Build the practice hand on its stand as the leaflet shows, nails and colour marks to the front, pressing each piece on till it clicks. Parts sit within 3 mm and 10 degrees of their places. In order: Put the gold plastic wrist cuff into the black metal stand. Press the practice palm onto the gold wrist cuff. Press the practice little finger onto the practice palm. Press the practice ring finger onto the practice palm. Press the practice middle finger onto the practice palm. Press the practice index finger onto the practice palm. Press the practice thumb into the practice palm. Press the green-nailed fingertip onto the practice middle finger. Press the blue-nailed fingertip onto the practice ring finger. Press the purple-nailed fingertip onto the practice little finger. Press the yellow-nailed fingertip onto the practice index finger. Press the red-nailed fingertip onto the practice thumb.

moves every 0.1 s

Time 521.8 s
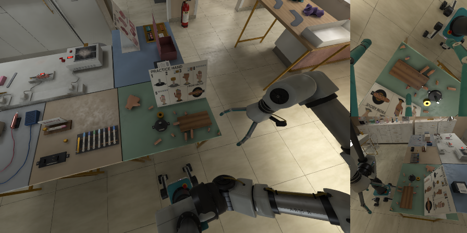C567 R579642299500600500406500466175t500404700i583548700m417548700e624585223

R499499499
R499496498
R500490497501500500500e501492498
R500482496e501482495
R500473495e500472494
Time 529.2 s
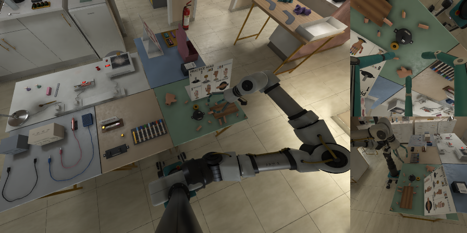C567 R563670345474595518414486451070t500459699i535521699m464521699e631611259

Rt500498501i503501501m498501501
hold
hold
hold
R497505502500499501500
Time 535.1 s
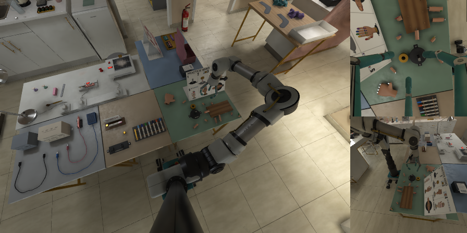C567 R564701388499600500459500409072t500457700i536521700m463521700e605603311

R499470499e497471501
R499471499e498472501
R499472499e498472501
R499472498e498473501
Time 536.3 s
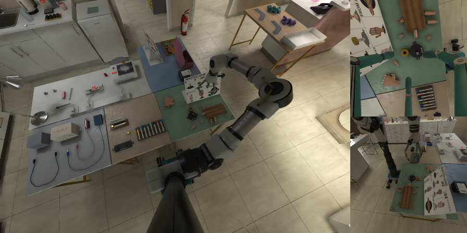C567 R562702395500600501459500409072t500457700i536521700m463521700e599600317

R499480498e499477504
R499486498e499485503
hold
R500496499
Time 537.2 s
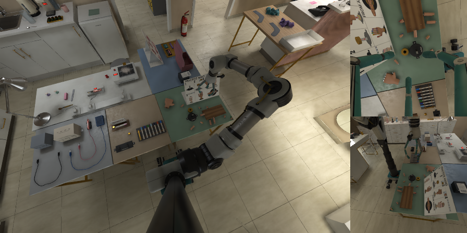C567 R562703395499600501459500409072t500457700i536521700m463521700e598600318

R510514486509498506500
R517531479515497511500
R519544477518496514500e564548452
R512547482515496514500e552548462
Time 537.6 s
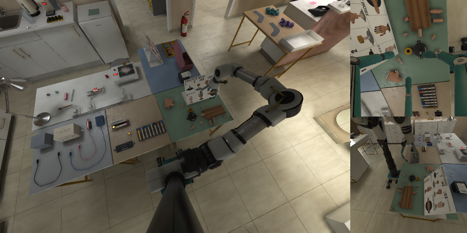C567 R567711391490599513461508408072t500457700i536521700m463521700e613608307

R503540490510497511500e533539478
R498525496e517525492
R496512498502500502500
hold
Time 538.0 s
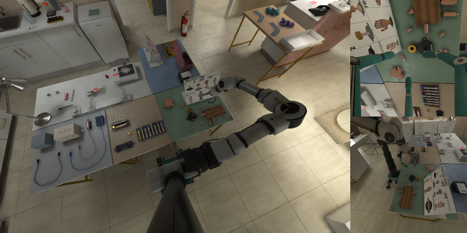C567 R566722390480596521462513408072t500457700i536521700m463521700e620617301

hold
hold
hold
R497509500500499501500
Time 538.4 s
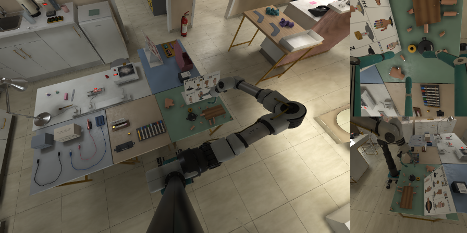C567 R566722390480596522462513408072t500457700i536521700m463521700e620617302

R493521501499498501500
R487535503498496501500e503534520
R482544505497495500500
R482548506495493498500
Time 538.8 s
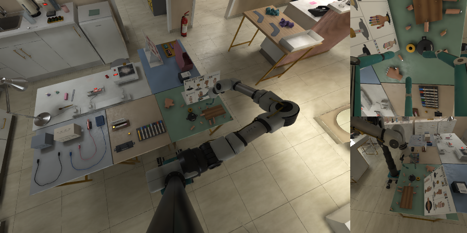C567 R563731391479596519465511407072t500457700i536521700m463521700e620624307

R484548507493492494500e469505549
R488546508492490489500e452490558
R489543509491489486500e440485562
R495537510491490485500e438490557
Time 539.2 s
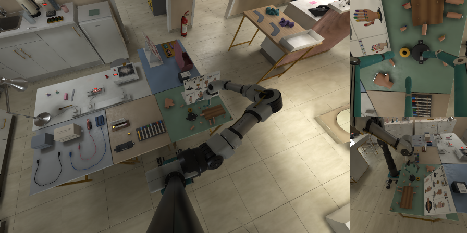C567 R559747393487599508475505403072t500457700i536521700m463521700e607622324

R501529509492491485500e445497547
R504517506495494489500
hold
R502502499499499498500
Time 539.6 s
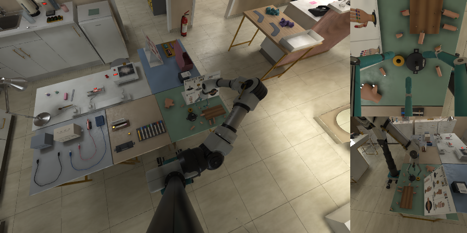C567 R562755394500600500484500401072t500457700i536521700m463521700e593620336

hold
hold
hold
R499491499
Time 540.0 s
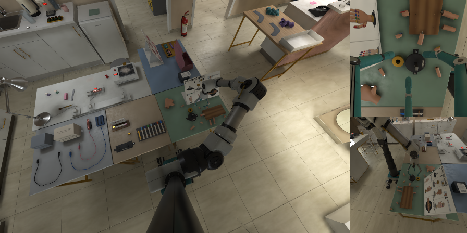C567 R562755395500600500484500401072t500457700i536521700m463521700e593621336

R499482499
R499466499
R499454498
R499444498
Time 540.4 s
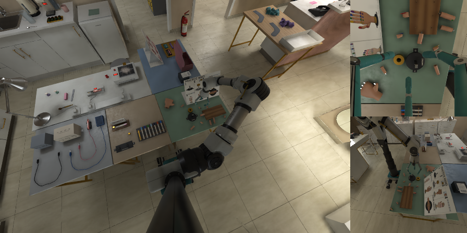C567 R562747395500600500484500401072t500457700i536521700m463521700e594616333

R499442498
R499451498
R499463498
R499478498
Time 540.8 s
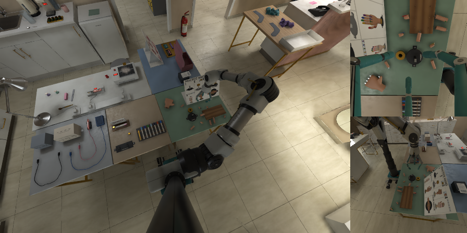C567 R561731395500600500484500401072t500457700i536521700m463521700e596609328

hold
hold
hold
hold
R499500499
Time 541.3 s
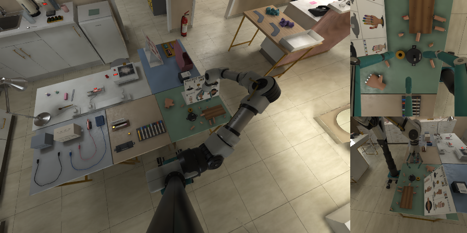C567 R561729395500600500484500401072t500457700i536521700m463521700e596608327

R499503499e501508501
R499509499e500513501
R500516498e500520501
R500523498e501526501
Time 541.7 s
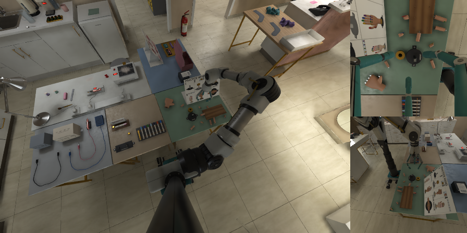C567 R562729395500600500484500401072t500457700i536521700m463521700e595607327

R499529498e501531503
R499533499e500533504
R499533499e500533504
R499530499e501532503
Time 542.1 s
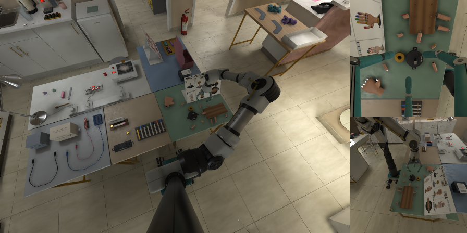C567 R562731394500600500484500401072t500457700i536521700m463521700e595608327

R499527498e502531502
R499524498e502530501
R499525498e502530501
R499526499e501531502
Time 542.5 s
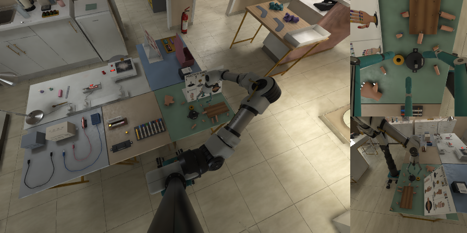C567 R562731393500600500484500401072t500457700i536521700m463521700e596608326

R500528499e501532503
R500529499e502532503
R500527498e502531503
R499527498e502531503
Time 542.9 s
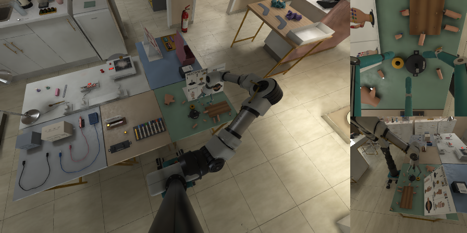C567 R563731390500600500484500401072t500457700i536521700m463521700e597607323

R499526498e502531503
R499526498e502531503
R499526499e502531503
R499527499e502532503
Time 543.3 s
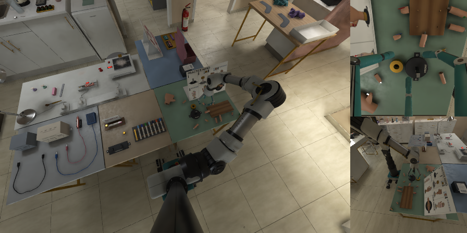C567 R565731386500600500484500401072t500457700i536521700m463521700e598607320

R499528499e503532504
R500526498e503530503
R500523498e503529502
R500518498e504527500
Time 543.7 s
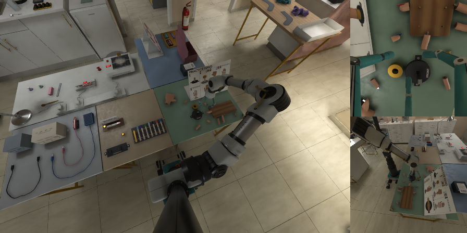C567 R567731380500600500484500401072t500457700i536521700m463521700e601606314

R499513498e504522500
R499506499e503514500
Re502508501
hold
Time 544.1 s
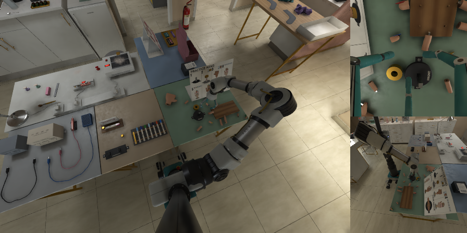C567 R569728376500600500484500401072t500457700i536521700m463521700e603605309

hold
hold
R493499500500497500500
R485500502500494500500
R472505506500488500500
